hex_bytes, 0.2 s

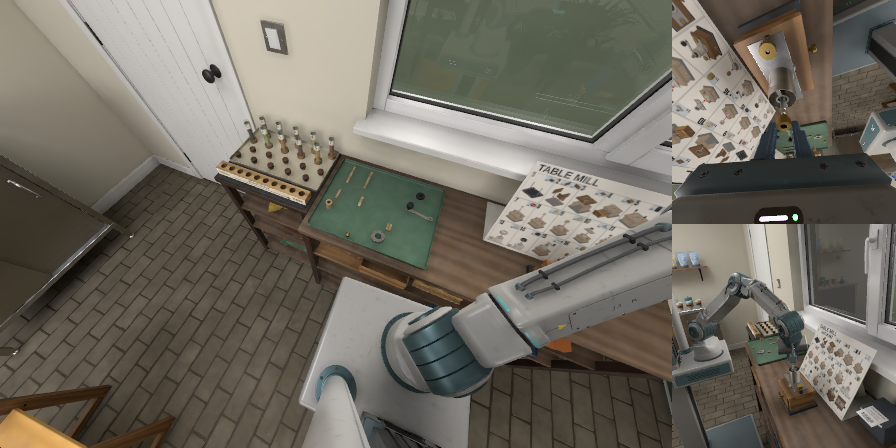R 716 529 174, -44 82 36, -62 1 -78, 21. Base. Camera 754, 0 87 50, 100 0 0

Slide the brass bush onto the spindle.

86F7FC89E800800800FFF800800800
